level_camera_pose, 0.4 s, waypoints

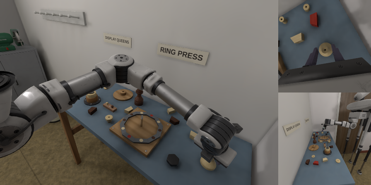R 292 447 299, 38 88 29, 61 0 -79, 45. Base. Camera 498, 2 52 85, 100 -5 0
R573612325538588529561500421045 B500500500

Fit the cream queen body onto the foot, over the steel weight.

R573612325538588529561500421000
